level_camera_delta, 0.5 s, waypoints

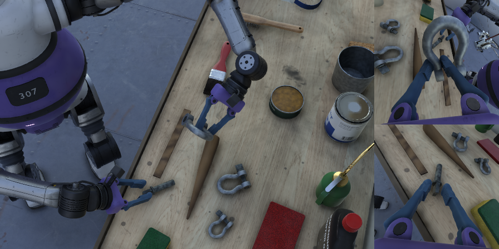R -93 1237 511, 75 56 36, 43 0 -90, 24. L 71 1145 650, -57 56 -61, -80 -56 22, 16. Camera 1273, 2 86 50, 100 -2 0

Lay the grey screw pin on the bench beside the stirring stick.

R455422478500500500539 L514501499466494451484
